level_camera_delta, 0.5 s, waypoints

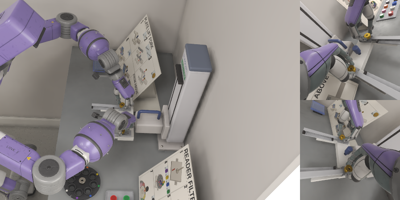R 38 1122 779, -1 100 -1, 51 1 86, 16, tips 13 30 124, 24 63 125, 6 60 124, -10 40 60. L 30 1120 919, 0 100 1, -81 -1 59, 16, tips 15 -31 124, 24 -62 125, 6 -61 124, -10 -40 59. Base. Camera 2026, 10 76 65, 99 -14 0

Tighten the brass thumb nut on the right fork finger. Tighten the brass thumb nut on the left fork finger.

R500500502500613500487t505507499i499496498m500498499r500501497 L501500500499614500486t500494498i499504499m500501500r500498497 B500500500
